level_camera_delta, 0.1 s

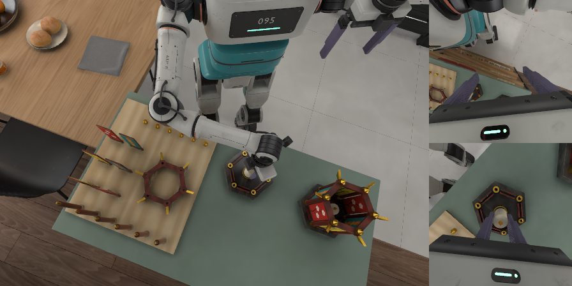R 176 872 203, 0 100 0, 37 0 -93, 36. L 422 589 504, 0 100 0, 99 0 16, 128. Base. Camera 1772, 5 94 33, 100 -5 0

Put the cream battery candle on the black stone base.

R500501500500500500490
